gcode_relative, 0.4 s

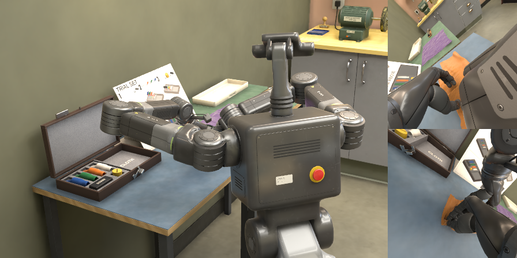R 415 110 21, 0 -1 -100, 87 50 0, 0, tips 15 41 125, 21 53 126, 4 49 125, -13 47 122, -28 49 109. L 523 106 25, 0 0 -100, -67 74 0, 38, tips 15 -20 124, 24 -73 125, 6 -75 125, -10 -40 65, -21 -40 59. Base. Camera -1264 649 862, 89 -26 -37, -29 -96 -2

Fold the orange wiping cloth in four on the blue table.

T1 G91 G1 X-0.4 Y0.3 Z0.1
T2 G91 G1 X-13.7 Y16.3 Z10.2 A-1.1 B-1.3 C0.0 S44.6
T2 M100 (thumb) -1.1 13.0 2.0
T2 M100 (index) 1.0 -9.7 1.3
T2 M100 (middle) 0.0 -7.2 1.2
T2 M100 (ring) -0.6 0.0 3.0
T2 M100 (little) -0.2 1.3 2.9
